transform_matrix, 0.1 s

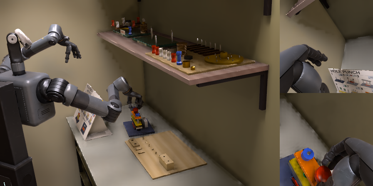R 672 -283 974, -2 0 -100, 92 -38 -2, 37, tips 15 19 124, 26 72 125, 6 72 125, -14 43 56. L 556 87 1312, 0 0 -100, -100 0 0, 96, tips 17 13 122, 29 -106 123, 6 -107 125, -18 -107 121. Base. Camera -1045 -1360 1779, 81 49 -33, 49 -87 -7
right matrix: 0.381 0.924 -0.023 0.672 0.925 -0.381 -0.002 -0.283 -0.011 -0.021 -1.000 0.974; gripper: 0.037; thumb: 0.015 0.019 0.124; index: 0.026 0.072 0.125; middle: 0.006 0.072 0.125; ring: -0.014 0.043 0.056
left matrix: 0.000 -1.000 -0.002 0.556 -1.000 0.000 -0.001 0.087 0.001 0.002 -1.000 1.312; gripper: 0.096; thumb: 0.017 0.013 0.122; index: 0.029 -0.106 0.123; middle: 0.006 -0.107 0.125; ring: -0.018 -0.107 0.121
base: 0.000 0.000 0.000

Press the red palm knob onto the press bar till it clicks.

right matrix: 0.381 0.924 -0.024 0.672 0.924 -0.381 -0.002 -0.283 -0.011 -0.021 -1.000 1.002; gripper: 0.049; thumb: 0.016 0.014 0.123; index: 0.027 0.078 0.125; middle: 0.006 0.078 0.125; ring: -0.014 0.042 0.061
left matrix: 0.000 -1.000 -0.001 0.556 -1.000 0.000 -0.001 0.087 0.001 0.001 -1.000 1.313
base: 0.000 0.000 0.001
